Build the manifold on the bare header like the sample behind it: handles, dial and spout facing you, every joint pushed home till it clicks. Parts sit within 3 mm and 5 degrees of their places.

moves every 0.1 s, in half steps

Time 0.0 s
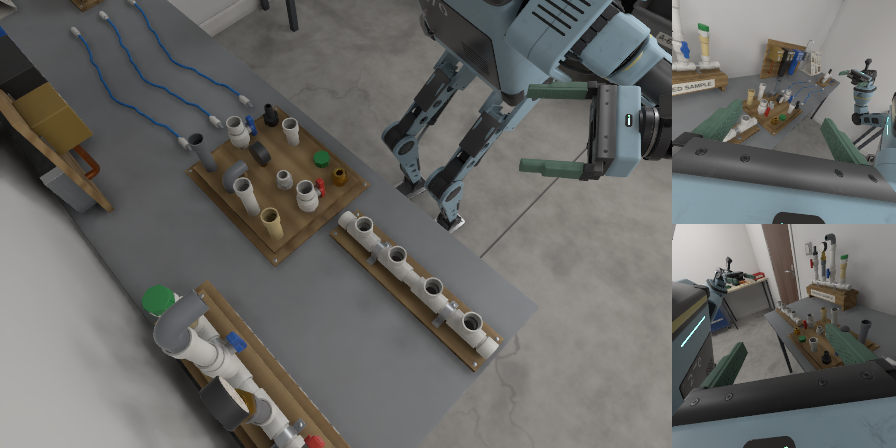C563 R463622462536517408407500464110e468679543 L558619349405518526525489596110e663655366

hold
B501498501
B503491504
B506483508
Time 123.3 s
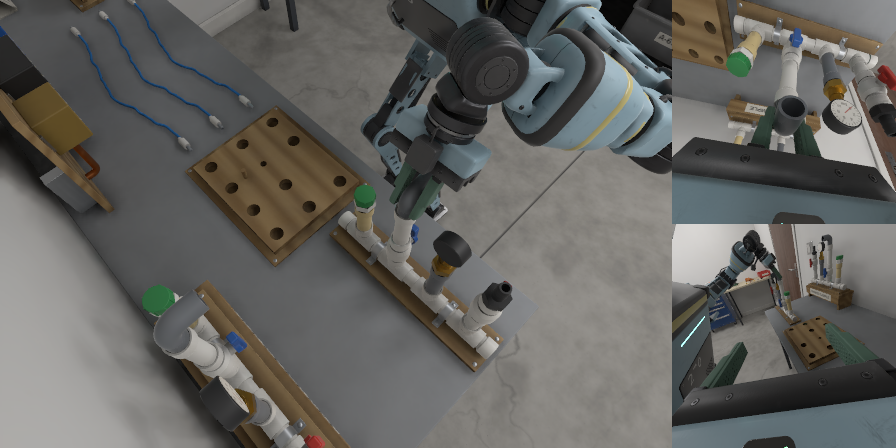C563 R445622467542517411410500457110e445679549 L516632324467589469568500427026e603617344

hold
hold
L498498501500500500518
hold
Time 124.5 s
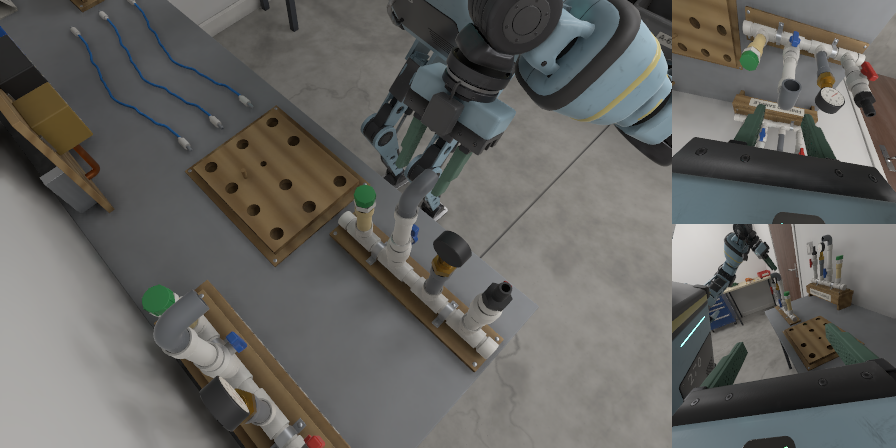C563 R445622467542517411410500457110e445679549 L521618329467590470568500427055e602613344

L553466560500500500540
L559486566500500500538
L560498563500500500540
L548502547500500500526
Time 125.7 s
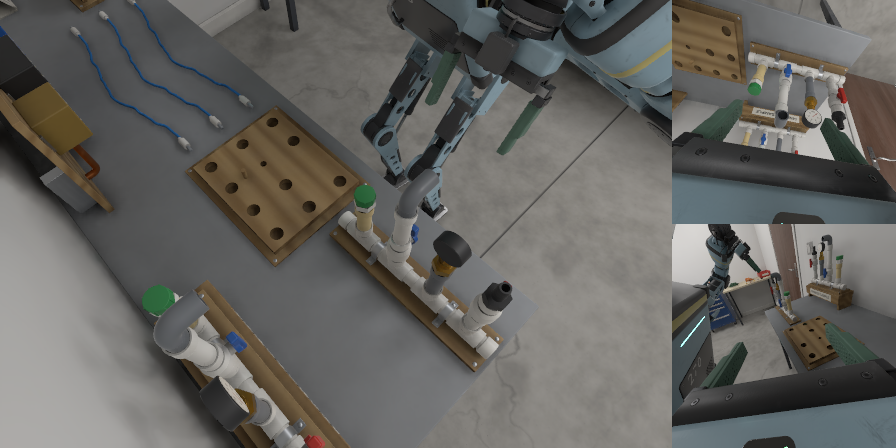C563 R445622467542517411410500457110e445679549 L536615345467589469568499427110e613614348

hold
hold
hold
hold
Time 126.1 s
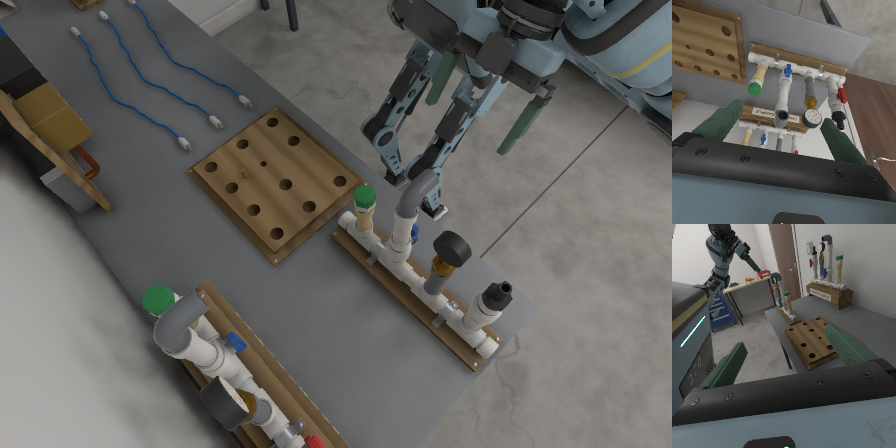C563 R445622467542517411410500457110e445679549 L536615345467589469568499427110e613614348

done
